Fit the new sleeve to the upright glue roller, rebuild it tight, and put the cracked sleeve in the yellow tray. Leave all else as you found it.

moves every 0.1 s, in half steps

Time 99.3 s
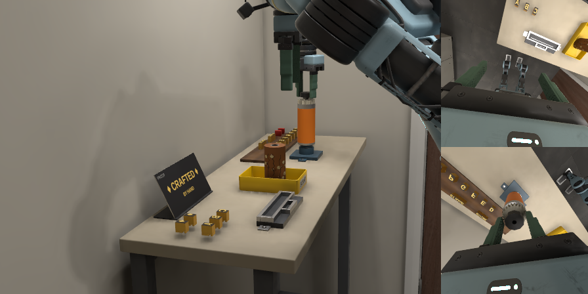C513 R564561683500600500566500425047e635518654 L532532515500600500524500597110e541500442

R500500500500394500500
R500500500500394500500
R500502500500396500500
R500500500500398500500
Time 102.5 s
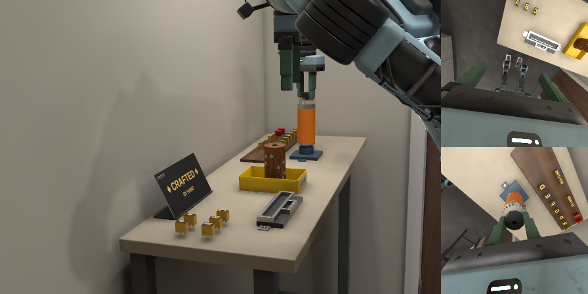C513 R564561683500600500443500582035e632503646 L532532515500600500524500597110e541501442

R500500500500588500500
R500500500500562500500
R500500500500532500500
hold
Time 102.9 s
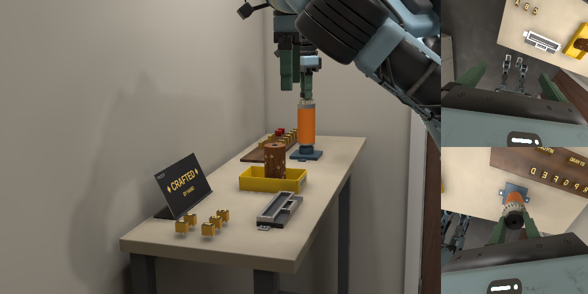C513 R564561683500600500488500599035e630500644 L532532515500600500524500597110e541500442

hold
R500500500500484500512
R500500500500464500500
R500500500500436500500
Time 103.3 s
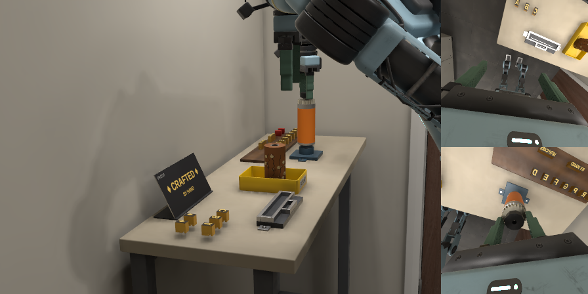C513 R564561683500600500476500597047e630501644 L532532515500600500524500597110e541500442

R500500500500410500500
R500500500500398500500e508520514
R500500500500396500500
R500500498500394500500
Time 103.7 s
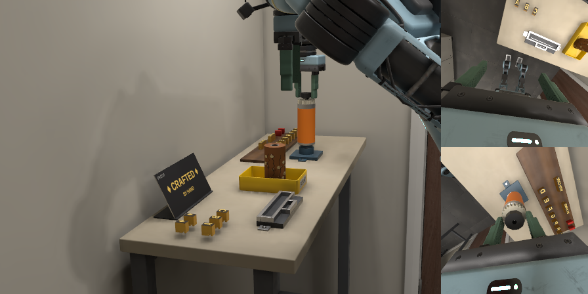C513 R564561683500600501419499558047e633505647 L532532515500600500524500597110e541501442

R500502500500394500500
R500502500500396500500
R500500500500396500500
R500500500500396500500
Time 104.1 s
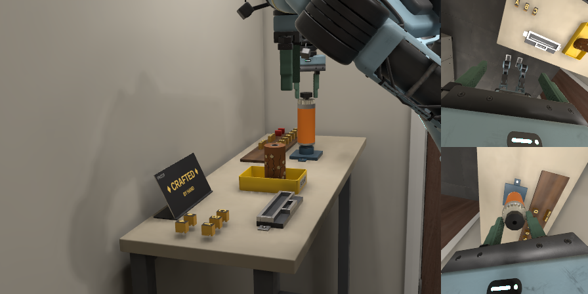C513 R564562683499600500400499494047e634510650 L532532515500600500524500597110e541500442

R500500500500396500500e500510506
R500500500500396498500
R500498500500396500500
R500500500500396500500
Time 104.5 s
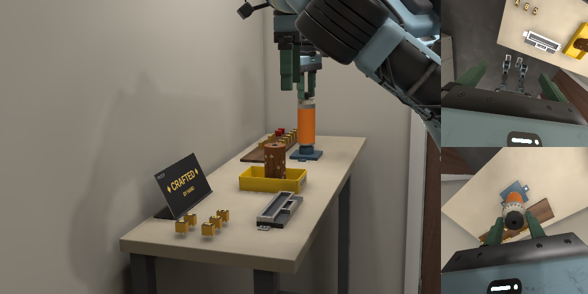C513 R564561683500600500440500420047e634513652 L532532515500600500524500597110e541500442

R500500500500396500500
R500500500500394500500
R500502500500394500500
R500500500500396500500
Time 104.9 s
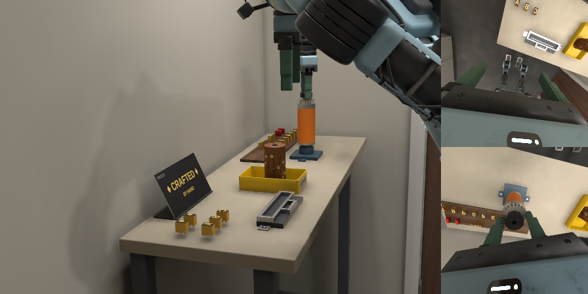C513 R564562683499600500514500401047e635516653 L532532515500600500524500597110e541500442

R500500500500396500500
R500500500502396500500
R500500500502396500500
R500500500500396500500
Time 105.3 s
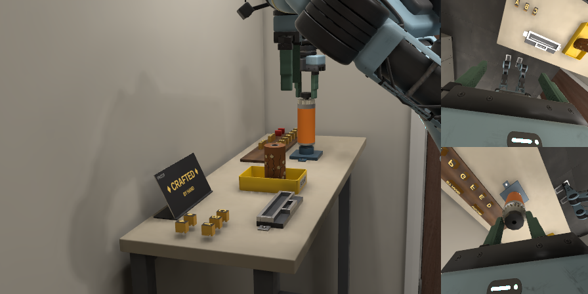C513 R564562683500600500579501439047e635518654 L532532515500600500524500597110e541500442

R500500500500396500500
R500500500500396500500
R500500500500398500500
R500500500500410500500
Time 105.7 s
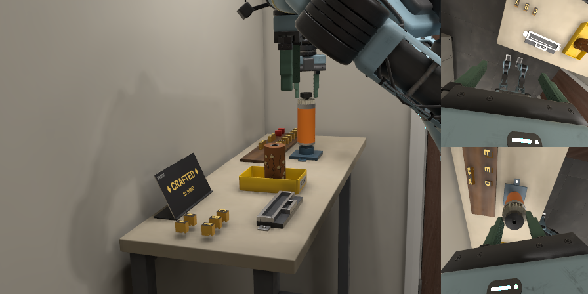C513 R564562683500600500599500511047e635520655 L532532515500600500524500597110e541500442

R500500500500428500477
R500500500500460500500
R500500500500492500500
R500500500500530500500
